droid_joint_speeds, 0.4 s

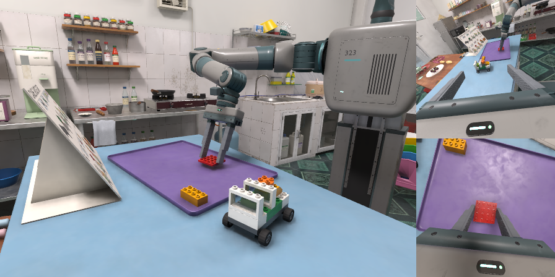R joints 89 61 -105 129 -122 71 74, 551 -305 874, 37 0 -93, 1 -100 0, 63. L joints 30 55 -2 106 -61 79 -54, 562 303 1109, 25 -90 -35, -97 -20 -17, 128. Torso joints 688. Base. Camera 1102 204 1135, -70 -67 -26, -69 72 1

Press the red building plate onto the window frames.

[0.19, -0.41, 0.09, -0.22, 0.28, 0.14, 0.08, 0.60, 0.00, 0.00, 0.00, 0.00, 0.00, 0.00, 0.00, 0.00, -0.002, 0.000, 0.000, 0.000]
